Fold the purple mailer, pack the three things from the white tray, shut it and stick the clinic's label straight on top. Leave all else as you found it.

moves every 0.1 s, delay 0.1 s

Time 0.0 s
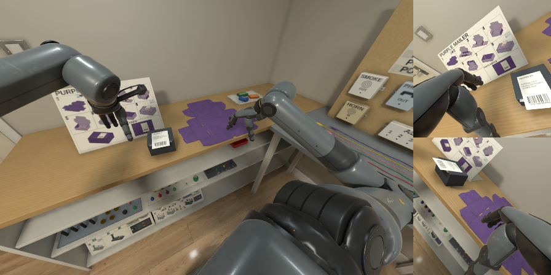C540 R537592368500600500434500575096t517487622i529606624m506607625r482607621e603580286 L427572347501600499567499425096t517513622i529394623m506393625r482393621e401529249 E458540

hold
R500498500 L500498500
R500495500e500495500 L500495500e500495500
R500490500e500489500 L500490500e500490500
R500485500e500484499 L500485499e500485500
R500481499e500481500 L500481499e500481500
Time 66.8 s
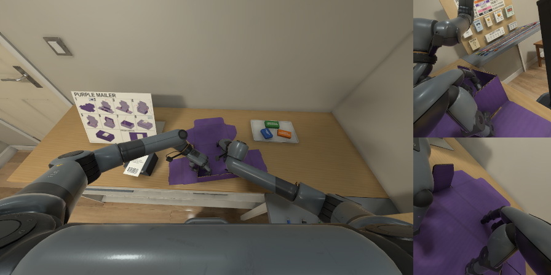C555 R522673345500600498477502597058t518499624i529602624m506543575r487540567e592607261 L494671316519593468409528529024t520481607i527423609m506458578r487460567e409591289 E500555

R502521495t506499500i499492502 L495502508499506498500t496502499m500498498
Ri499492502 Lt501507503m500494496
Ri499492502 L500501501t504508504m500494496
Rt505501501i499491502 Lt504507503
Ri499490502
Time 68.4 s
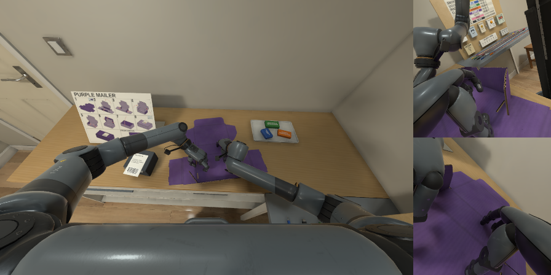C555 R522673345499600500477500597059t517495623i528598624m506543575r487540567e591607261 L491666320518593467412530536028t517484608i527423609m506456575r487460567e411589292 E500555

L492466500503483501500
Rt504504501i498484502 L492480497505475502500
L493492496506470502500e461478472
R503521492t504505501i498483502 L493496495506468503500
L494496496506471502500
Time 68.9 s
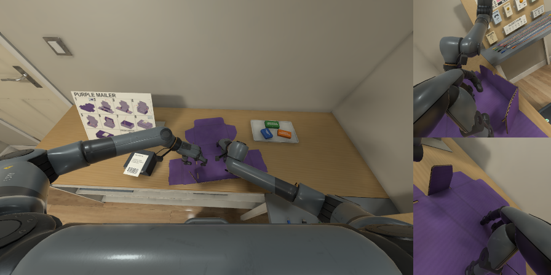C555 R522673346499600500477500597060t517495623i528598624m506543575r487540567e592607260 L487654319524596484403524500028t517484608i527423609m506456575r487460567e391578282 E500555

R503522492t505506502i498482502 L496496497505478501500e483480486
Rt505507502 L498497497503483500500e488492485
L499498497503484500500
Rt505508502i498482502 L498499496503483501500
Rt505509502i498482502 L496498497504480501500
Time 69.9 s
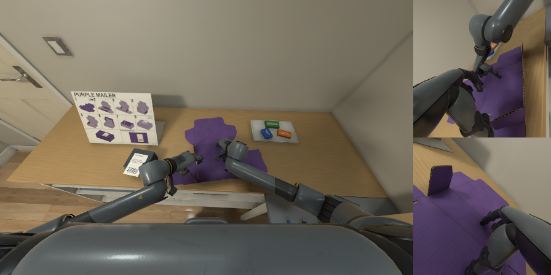C555 R522673346499600500477500597059t517495624i528597625m506543575r487540567e591608260 L484651315518597517434524429028t517484608i527423609m506456575r487460567e387596239 E500555

L496520493499468502500
Ri498480501 L498522493498470502500
L499525495499479502500
L499526498499490502500e525506486
L501518503500497501500
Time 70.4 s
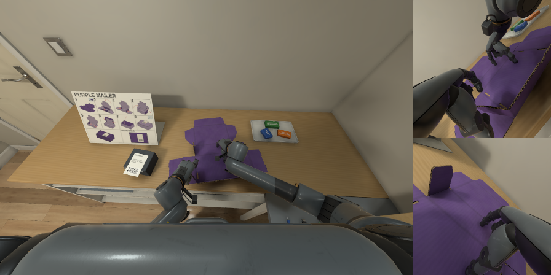C555 R522673346499600500477500597058t517496624i528595625m506543575r487540567e591608261 L482661311507597521474522406028t517484608i527423609m506456575r487460567e416611209 E500555

L504503506502499499500
Ri498482501 L507497508502500497500
L509496511501501496500
L511497512499502494500
Rt506509501 L513498511499502492500
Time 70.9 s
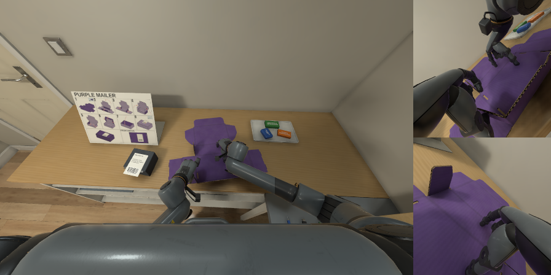C555 R522673346499600500477499597058t516495624i528595625m506543575r487540567e591608261 L485661315511597524475526407028t517484608i527423609m506456575r487460567e419612210 E500555

Ri498483501 L515500508499508491500
L517500505498517491500
L517502504498523493500
L516504503498525496500t501500500
Rt506509502 L516507502499525497500
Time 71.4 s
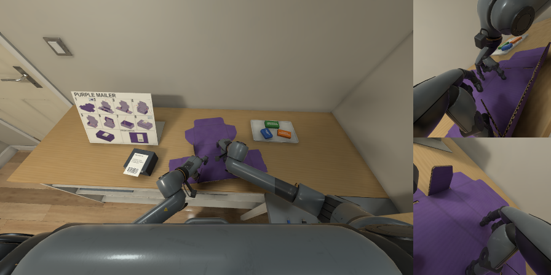C555 R522673346499600500477499597057t517495623i528595625m506543575r487540567e591608261 L494661316530594516455528415028t517484608i527423609m506456575r487460567e409612223 E500555

Ri498484501 L515508502499524498500
L514510500499524499500
L514510499499524498500
L513510497498524498500
L513511496498524499500
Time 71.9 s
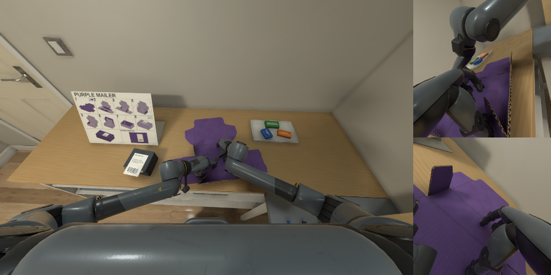C555 R522673346499600500477499597057t517496624i528595625m506543575r487540567e591608260 L503665315536593500423530443028t517484608i527423609m506456575r487460567e395601255 E500555

Ri498485502 L511511495498523499500t500500501
L509511494499523499500
L507510493499522499500
Rt506509502 L506507492498520499500e532463553
L504505493498517500500e530472538
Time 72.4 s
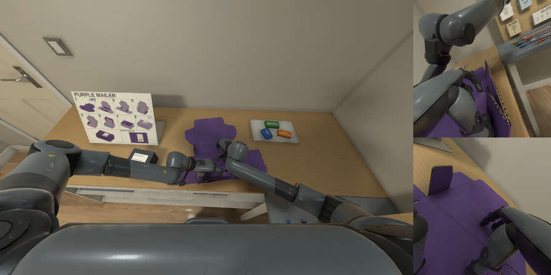C555 R522673346499600501477499597057t517496624i528595626m506543575r487540567e591608260 L508670310535592485408531478028t517484608i527423609m506456575r487460567e400580291 E500555

Ri499486501 L502504493498514500500
L501503495498509500500t501500500
Ri499487500 L501503498499504500500
Rt506509501 Lt502501500
hold
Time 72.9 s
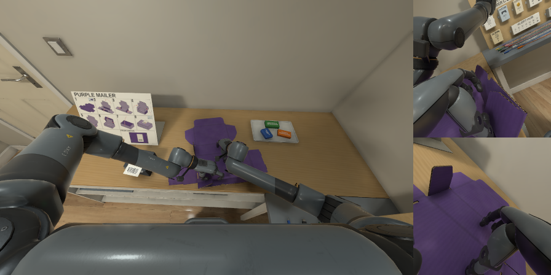C555 R522673346499600500477499597057t517496624i528595625m506543575r487540567e591608260 L508670307532592478405531494027t517483608i527423609m506456575r487460567e411571303 E500555

Lt502502500
Rt506509501i499487501 L501502500
hold
hold
Rt506509502 L500500500
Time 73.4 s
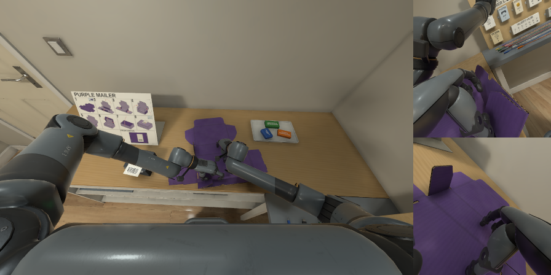C555 R522673345499600500477500597057t517496623i528595625m506543575r487540567e591608260 L508670307532592477405531494028t517484607i527423609m506456575r487460567e411571303 E500555

L496490502
Ri499487502 L492477504
L487463507t501501500
L483456508500499501500
L477462510500492503500t499500500
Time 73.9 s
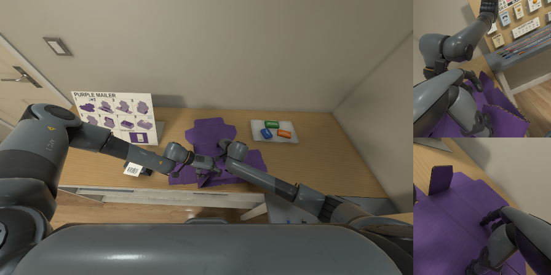C555 R522673346499600500477500597057t517496624i528595625m506543575r487540567e591608261 L504658308532592478405531494029t519485608i527423609m506456575r487460567e407562303 E500555

Ri499488501 L474475511500483504500
L474490510501478505500t499499500
L475501509501477506500
L475506510501476507500
L475507510502476508500
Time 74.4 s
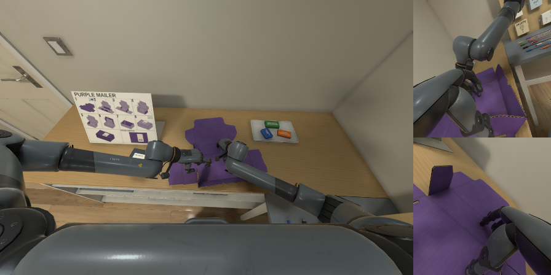C555 R522673346499600500477500597057t517496624i528596625m506543575r487540567e592607261 L491649313529595490410523463028t518485608i527423609m506456575r487460567e387561285 E500555

L475508510502475508500e486533448
L474508511502473507500
Rt506508501 L473508512502471507500
L471509512503470508500
L469512513503472508500
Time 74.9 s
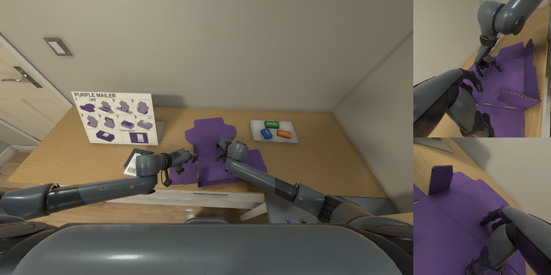C555 R522673346499600500477500597057t517496624i528596625m506543575r487540567e591608261 L476653318516599504436513424028t518484608i527423609m506456575r487460567e379578258 E500555

L465520515502477507500
Ri499488501 L461528516501483505500e503510484
L460534516501491503500e501505489
L464536514e501504492
L472531511
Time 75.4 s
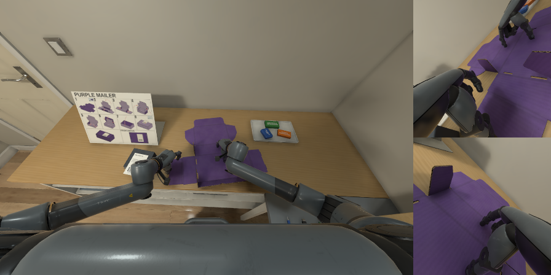C555 R522673346499600500477500597057t517496623i528596625m506543575r487540567e591607261 L455665325504599510461511408028t518484608i527423609m506456575r487460567e380585246 E500555

Rt506508502 L482525508
L494520505
L501516503
L504510503
L504504503
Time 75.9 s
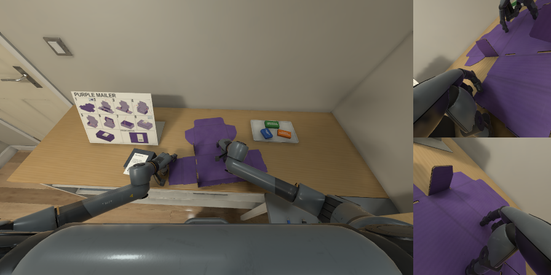C555 R522673346499600500477500597057t517496624i528596625m506543575r487540567e591608261 L450676327505599510461511408028t517484607i527423609m506456575r487460567e382589244 E500555

Rt506507501 L506504503
Ri499488502 L507504503
L508503503
Rt506506501 L508502503
L507500503
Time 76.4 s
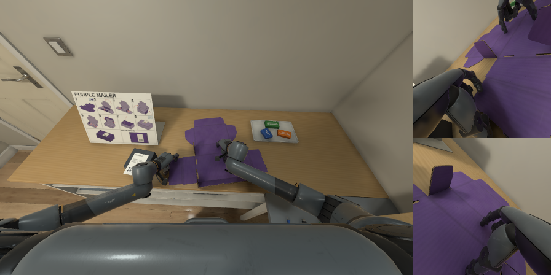C555 R522673346499600500477500597057t517497624i528596625m506543575r487540567e592608261 L452676328504599510461510408028t515485608i527423609m506456575r487460567e383590246 E500555

L505497503
Ri499489501 L505495503t505500500
L505492502
L505489502t506499499
L507486502
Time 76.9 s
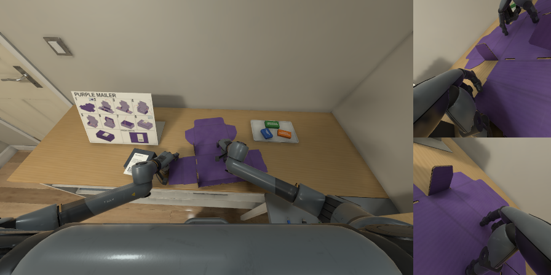C555 R522673346499600500477499597057t517496623i528595625m506543575r487540567e592608260 L453673328504599510461511409029t515486608i527423609m506456575r487460567e383589246 E500555

L508481503t506498499
Ri499490501 L512475503t506498499e494488509
L518467504t506498499
L524461505
L531461506
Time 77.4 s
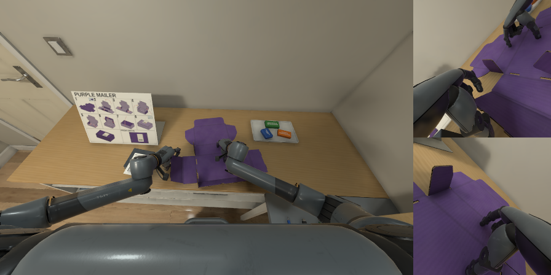C555 R522673346499600500477500597057t517496623i528595625m506543575r487540567e592608261 L457659328504599510461511409028t519484607i527423609m506456575r487460567e380583249 E500555

Ri499490501 L536465507
L542472508t501500500
L546479508499499500500t500501500e521520529
Ri499490501 L549488509t499501501e527524531
L549497509t499501501
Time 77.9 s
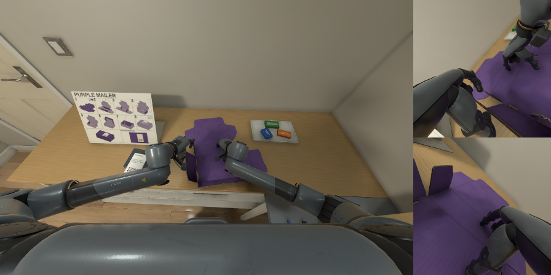C555 R522673346499600500477500597057t517496624i528596625m506543575r487540567e592608261 L478644331504599510461511408027t520484607i527423609m506456575r487460567e385587261 E500555

L548506509t498501501
Rt506507502 L541510508
L523507505
Lt499500500
Rt506507501
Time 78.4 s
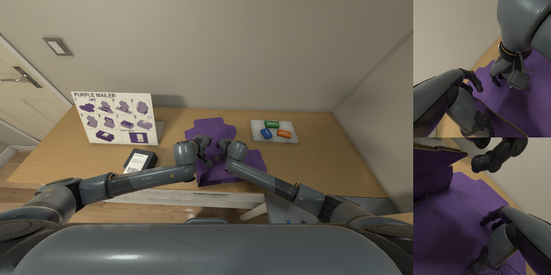C555 R522673345499600500477500597057t517496624i528596625m506543575r487540567e591607261 L497645333504599509461510408028t518485608i527423609m506456575r487460567e401599272 E500555

L499502502500500499500
Rt506506501 L500502503t500500499
hold
Rt506506501
Ri499491501
hold
Rt506505501 L500502504
hold
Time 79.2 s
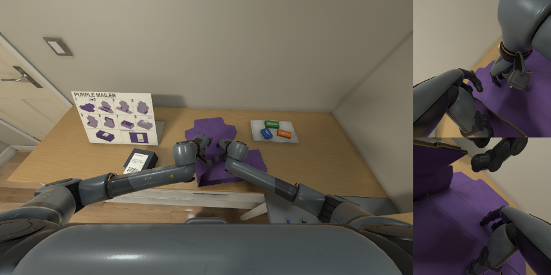C555 R522673346499600500477500597057t517496624i528596625m506543575r487540567e591607261 L497645333505599510461511408028t517484608i527423609m506456575r487460567e401599272 E500555

hold
R503509493t505505501 L503488502t500501500
R505495495t501507500i499491498 L504478497e499495506
R516483505500498499500t499508495i499486492 L503487479502500500500e495499494
R528474516502494500500t497509489i499489486 L500503459503500500500e492505477
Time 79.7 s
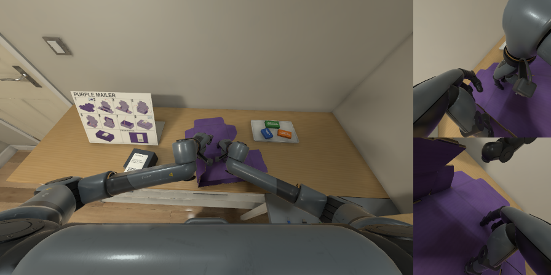C555 R523672343500600498478502597050t520501624i528590625m506543575r487540567e593607258 L498641332505599509461511408028t517485608i527423609m506456575r487460567e401598272 E500555

R538480522503491501500t499511485i500492487 L498512449503500499500e490508467
R543489526503490501500t500510494i500498500m500500499r500500499 L497517449503500499500t500499500e491508465
R545495529503489501500t500514497i499489497m500500497r500500497 L497523455502500499500e493507467
R545496531503489501500t499501496i500499497m500501500r500501500 L498527462502500499500e495505471
R545498529503489501500t500501499i500497498m500501500r500501500 L498533475e499504478
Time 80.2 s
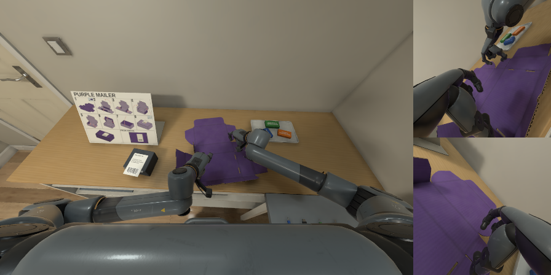C555 R543663356499600503462497592026t518518612i527577614m506544574r487540566e606593263 L496646309506599515462516409028t517484608i527423609m506456575r487460567e396602257 E500555

R541501526502490502500t500495496i501505498m500500502r500500502 L499536486e503505487
R527511517502494501500t500497498 L499533496e504505494
R511521507 L498527503e504503498
R501518501 L496517510e501500503
L494509515500501500500t500501500
